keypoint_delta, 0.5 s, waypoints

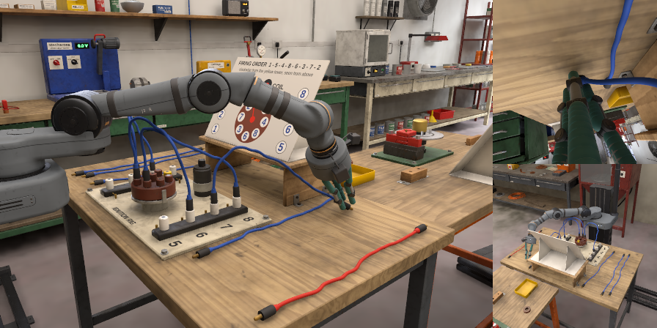R 263 412 1022, 39 83 41, -90 25 35, 19. Base. Camera 446, 0 29 96, 100 1 0

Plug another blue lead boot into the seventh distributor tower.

R500496500483505507517495494
